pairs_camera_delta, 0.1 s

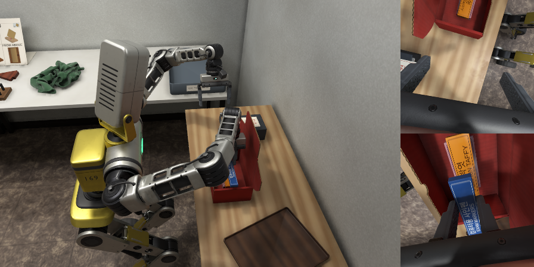R 117 114 1153, 1 87 50, 99 -6 9, 29. L 62 -134 1227, 4 92 39, -99 9 -12, 110. Base. Camera 993, 1 -74 -67

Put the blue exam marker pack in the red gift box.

R: position x=-2 y=-14 z=+40 rotation rx=+0.3 ry=+0.1 rz=-0.1 grip=-29 | L: position x=+0 y=+0 z=+0 | base forward=+0 left=+0 turn_left=+0.0
